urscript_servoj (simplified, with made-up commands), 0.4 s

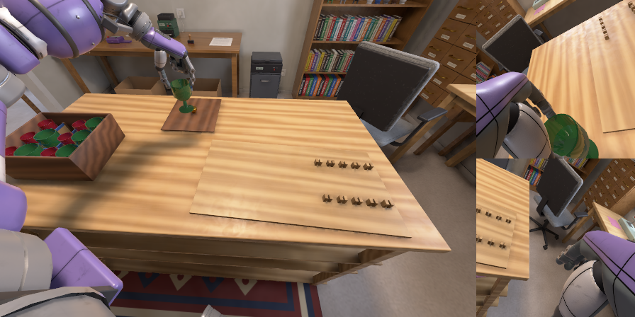R joints 90 112 -33 137 -81 71 -145, 345 -339 291, 0 0 -100, 100 0 0, 96, tips 15 -12 123, 21 106 124, 4 106 125, -13 107 122. L joints 128 75 -87 71 115 -76 -48, 526 452 223, 0 0 -100, -73 69 0, 34, tips 15 -13 124, 15 -80 125, 7 -45 63, -10 -44 55. Torso joints 400. Base. Head 30 48. Camera 165 41 458, 58 34 -74, 50 -87 0
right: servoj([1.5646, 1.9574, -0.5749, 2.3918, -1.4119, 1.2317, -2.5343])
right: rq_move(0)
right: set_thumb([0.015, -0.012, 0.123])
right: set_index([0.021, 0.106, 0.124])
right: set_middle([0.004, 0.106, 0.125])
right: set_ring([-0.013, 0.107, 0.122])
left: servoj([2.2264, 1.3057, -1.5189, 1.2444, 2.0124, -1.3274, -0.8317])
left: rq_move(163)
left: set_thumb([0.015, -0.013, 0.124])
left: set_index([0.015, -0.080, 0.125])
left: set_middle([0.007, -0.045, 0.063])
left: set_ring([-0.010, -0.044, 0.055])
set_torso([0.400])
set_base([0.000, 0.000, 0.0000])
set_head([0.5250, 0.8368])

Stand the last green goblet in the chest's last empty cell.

right: servoj([1.5649, 1.9587, -0.5834, 2.3861, -1.4131, 1.2263, -2.5415])
left: servoj([2.2278, 1.3020, -1.5192, 1.2466, 2.0092, -1.3269, -0.8257])
left: rq_move(204)
left: set_thumb([0.015, -0.028, 0.123])
left: set_index([0.016, -0.067, 0.124])
set_base([-0.018, 0.036, 0.0256])
